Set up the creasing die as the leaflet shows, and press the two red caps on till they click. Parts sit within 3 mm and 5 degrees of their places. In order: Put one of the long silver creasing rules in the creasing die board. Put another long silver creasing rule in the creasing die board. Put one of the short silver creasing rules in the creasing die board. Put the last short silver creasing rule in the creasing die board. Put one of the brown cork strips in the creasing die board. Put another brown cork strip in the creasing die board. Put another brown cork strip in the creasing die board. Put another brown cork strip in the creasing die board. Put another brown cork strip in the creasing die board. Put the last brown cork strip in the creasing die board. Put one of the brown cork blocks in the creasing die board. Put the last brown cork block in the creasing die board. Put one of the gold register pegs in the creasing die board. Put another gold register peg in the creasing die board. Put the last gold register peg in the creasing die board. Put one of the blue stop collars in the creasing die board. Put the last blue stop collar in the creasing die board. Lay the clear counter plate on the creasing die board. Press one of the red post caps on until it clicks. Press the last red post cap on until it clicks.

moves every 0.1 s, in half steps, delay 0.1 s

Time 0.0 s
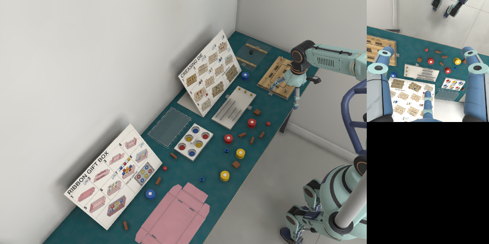C557 R598781465500600500420500440142t500418647i571541647m429541647e644687398

hold
B504499505
B515496519
B529493537
B540490552
B547489561
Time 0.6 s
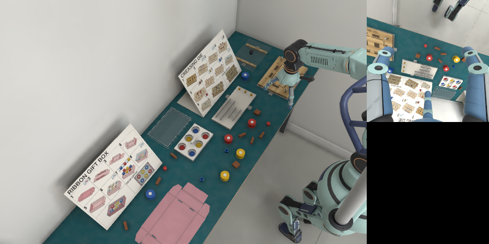C557 R585781469500600500426500433142t500418647i571541647m429541647e638687407

B549488563
B544489557
B535492546
B522495530
hold
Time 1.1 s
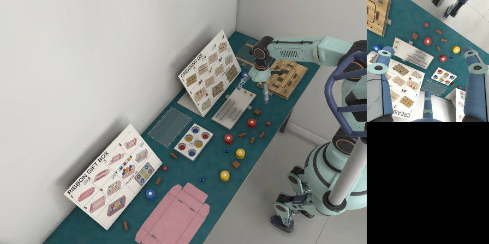C557 R559782474500600499440500420142t500418647i571541647m429541647e623687422

hold
hold
hold
hold
hold
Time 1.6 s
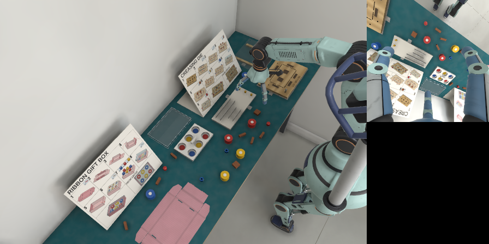C557 R560781473500600500440500420142t500418647i571541647m429541647e623687422

hold
hold
hold
hold
R499502502500502500500
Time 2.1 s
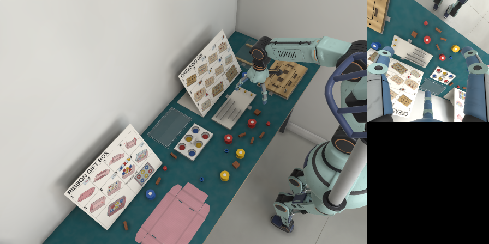C557 R560781473500600500440500420142t500418647i571541647m429541647e623687422

R496504503500504500500t500505500i495497500m505497500
R494508503500508500500t500512500i490494500m510494500
R492512507500512500500i490494500m510494500
R487518511500516500500t500509499i491495499m509495499
R483524516500522500500t500506500i491495500m509495500
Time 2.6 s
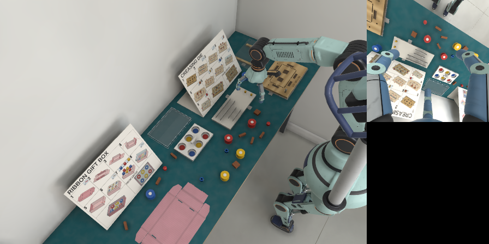C557 R558784475500600499433500426121t500431647i559534647m441534647e620688424

R476532519500530500500t500506500i490495500m510495500
R475538523502536501500t500506500i490494500m510494500
R471542526502540501500t500507500i490494500m510494500
R468544526500542500500t500508500i490494500m510494500
R467546528499544502500t500508500i490494500m510494500
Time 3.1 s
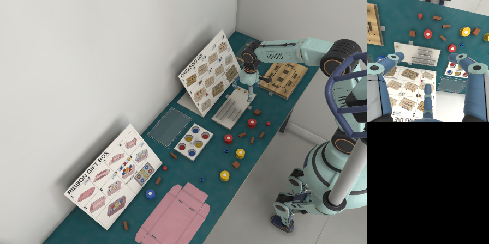C557 R551794481500600500412500453092t500441647i545526647m455526647e611694432

R467546528501544503500t500508500i490494500m510494500
R469546529502544501500t500508500i490494500m510494500
R469546529500544500500t500509500i489494500m511494500
R467546528500544500500t500511500i489494500m511494500
R467544528502544501500t500512500i489494500m511494500
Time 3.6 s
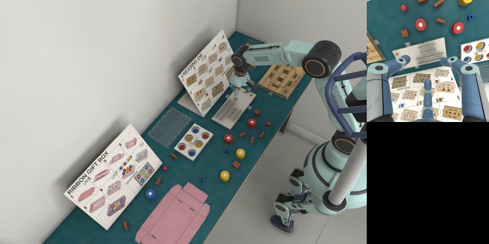C557 R542807489500600499400500493060t500455647i530517647m470517647e601703441

R467546528502544501500t500512500i489494500m511494500
R467546528502544501500t500512500i489494500m511494500
R468546526502542501500t500512500i495497500m505497500
R470548527501542503500t500512500i495497500m505497500
R471546526499540502500t500512500
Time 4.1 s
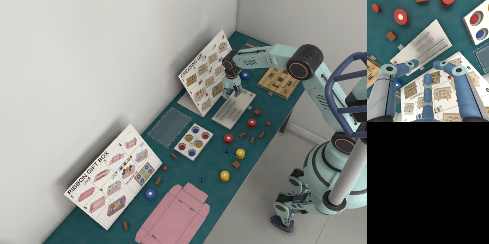C557 R533820496500600500406500533029t500474647i518510647m482510647e592714448

R475546523500536500500t500505498i491494496m509494496
R478546520502530501500t500504500i499499500m501499500
R481546515502524501500t500502500m499501500
R487546511502518501500i503502501
R492546507500512500500
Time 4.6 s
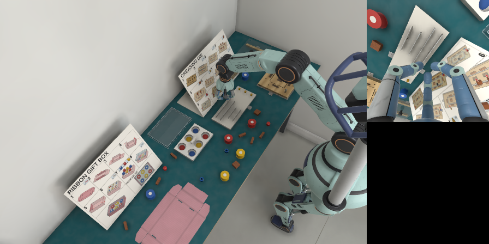C557 R528832501501600500418500557019t500482646i515508647m485509646e585725453

R495542504499506502500i501501500m499500500
R496538503501504503500
R499532502
R500528500500500500500
R500522500
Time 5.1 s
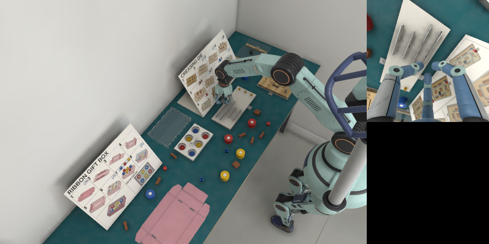C557 R527842502500600500420500560020t500482646i515509647m484509646e583731456

R500514500
R500508500
R500506500
hold
hold
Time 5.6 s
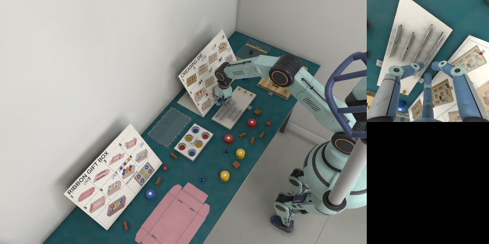C557 R527845502500600500420500560020t500482646i515509647m484509646e582733456

hold
R501502498
R501506498
R501520498
R503534499
R503542499
R501538498t500505500i496497500m504498500
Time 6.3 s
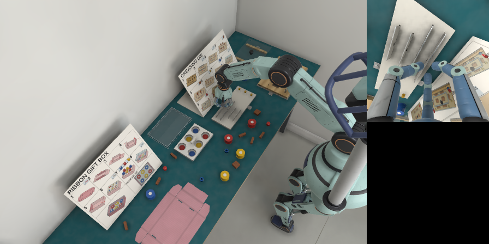C557 R527850502500600500420500560020t500482646i515509647m484509646e581736457

R498526499
R500510500t500505500i495497500m504498500
R500504500t500505500i495497500m504498500
Rt500505500i495498500m504498500
Rt500505500i495497500m504497500
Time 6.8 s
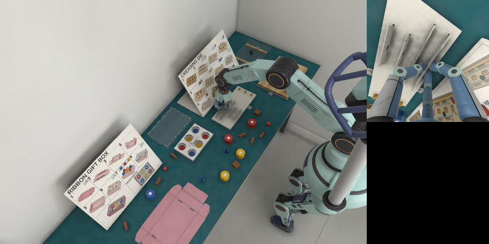C557 R527855502500600500420500560007t500489647i510506647m489506647e580738458

Rt500499500i499500500m505497500
Rm505497499
Rt500502499i498498499m502499499
Rt500512495i487492492m511493492
R500498500t500520489i477486483m520488484
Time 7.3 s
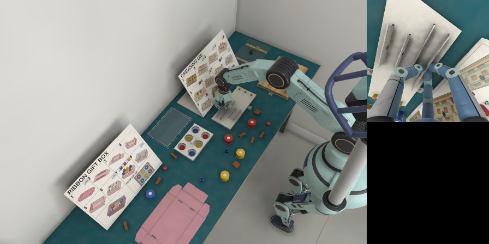C557 R527855502500600500420500560003t500489647i508505647m493505647e580738458

R500494500t500525485i471483476m527484477
R502480501i473483477
R504468502t500523485
R512460508
R523458516
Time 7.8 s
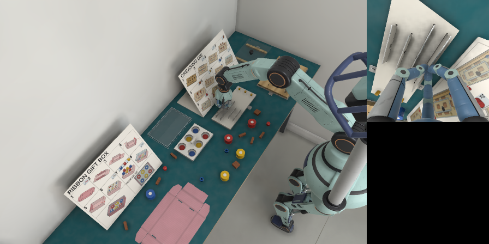C557 R528850502500600500420500560000t500492646i505504646m495504646e582734457

R546470533
R567486548
R583496561
R595498569
R598500571
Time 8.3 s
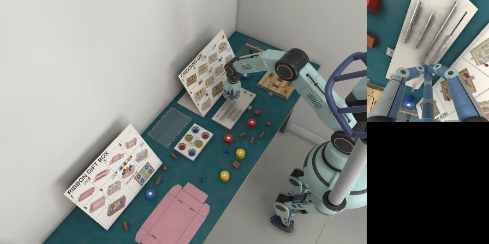C557 R544844514500600500420500560000t500492646i505504646m495504646e592728464

R596500570
R596500572
R596500570
R598500571
R600500572
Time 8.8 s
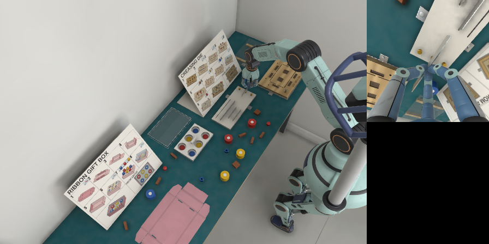C557 R571844533499600500420500560000t500492646i505504646m495504646e605729474

R598500571
R596500570
R596500570
R596502570501500498500
R587506563m525484478
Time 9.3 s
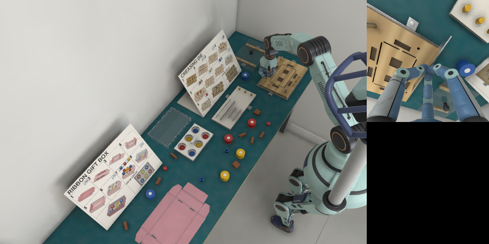C557 R597844553499600500420500560000t500492646i505504646m495504646e619735484

R571512550
R546516533
R527516518
R510512507
R503506504
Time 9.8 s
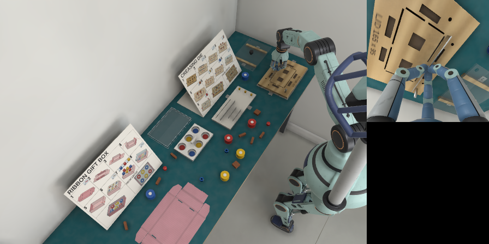C557 R611848563500600500420500560000t500492646i505504646m495504646e625742489

hold
hold
hold
R500502500
R498504499
R497506501
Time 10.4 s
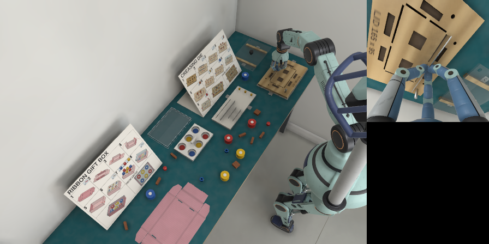C557 R611849563500600500420500560000t500492646i505504646m495504646e625743489

R496508503
R499508502
R500508500
R500508500
R500510500
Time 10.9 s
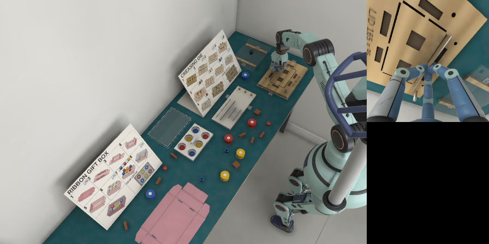C557 R611851563500600500420500560000t500492646i505504646m495504646e624744489

R500510500
R499508502499504497500
R497508501497506496500
R498510499497504496500
R499508502499504497500
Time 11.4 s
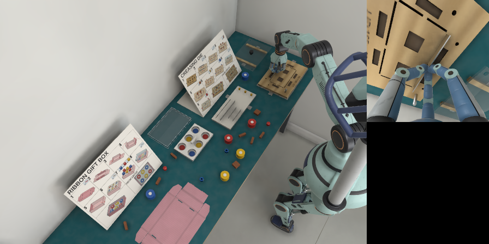C557 R611854563502600498422503562000t500492646i505504646m495504646e624748490

hold
hold
Rt500517490i479487484m520488485
Rt500506497i492495496m507495496
Rt500499500i501500500m499500500
Rt500497500i503501500m497501500
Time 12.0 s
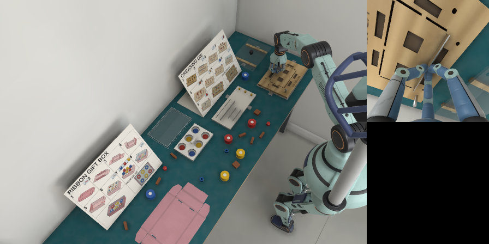C557 R611854564503600498422503563000t500491647i505504646m494505646e623748490

Rt500496499i504502499m496502499
Rt500494499i506503500m495503500
Rt500494499i506503500m495502500
Rt500497500m496502501
Rt500500501
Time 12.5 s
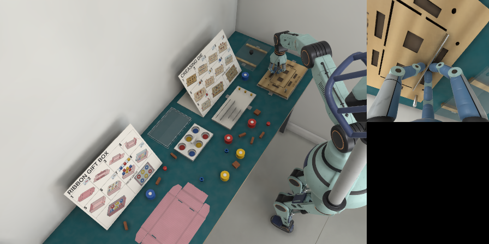C557 R611854564503600498423503563014t500483646i512507646m488508646e623748490

hold
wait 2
Rm499500501
R500496500
R498480499
R497466496t500498500i502501501m498501500
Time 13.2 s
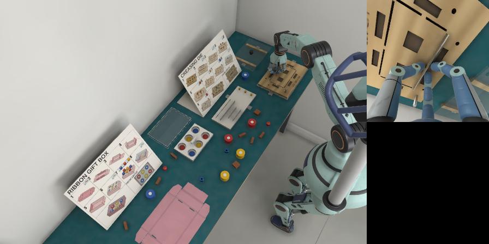C557 R611853564503600498423503563016t500484647i513508646m486508647e623747490

R487460486
R472462476
R450472458500498500500i501500500
R429486441
R413496428
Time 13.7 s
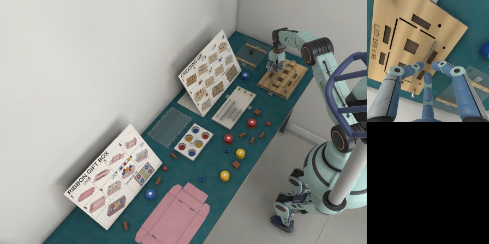C557 R603845556502600499422503563019t500482647i515509647m485509647e618736484

R407498423499498502500
R406498420
R406500420499498502500
R407500423
R407500423
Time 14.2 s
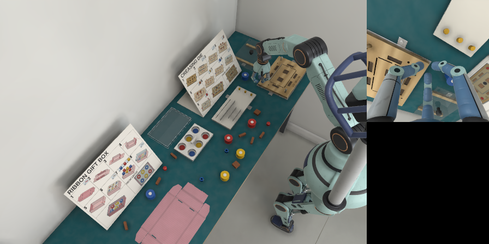C557 R577844535502600499421502561020t500482647i515509647m485509647e605728473

R406500420501498503500
R408500421
R406500420
R407500423499498502500
R409500424
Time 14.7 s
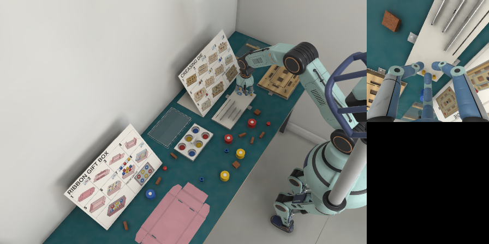C557 R552844513501600500420501561020t500482647i515509647m485509647e592725461

R415500429
R431500442
R451500459499498502500
R473500477
R489502490
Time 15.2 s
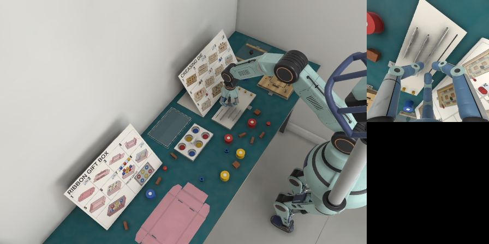C557 R533844498501600500420501559020t500482647i515509647m485509647e585727454

hold
R500500500
hold
hold
R500502500
R500506500
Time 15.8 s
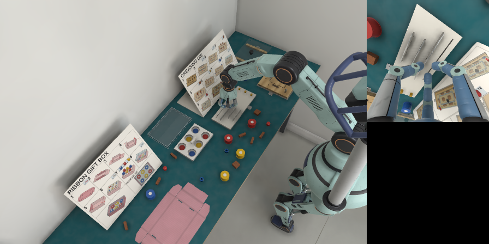C557 R533844497500600500420500559020t500482647i515509647m485509647e585727454

R501520498
R503536499
R503542499
R500538500t500506500i496497500m505497500
R500526500
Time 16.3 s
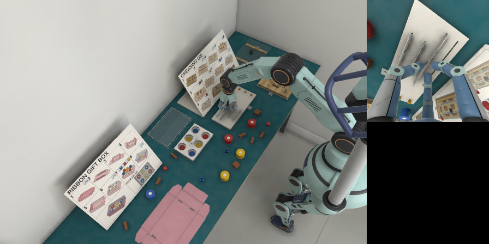C557 R533853497500600499420501559018t500483647i515509647m485509647e582732456

R500512500502500501500t500506500i495497500m505497500
R500504500t500506500i495497500m505497500
Rt500506500i495498500m505497500
Rt500502500i495497500m505497500
Rt500500499i494496499m501499499
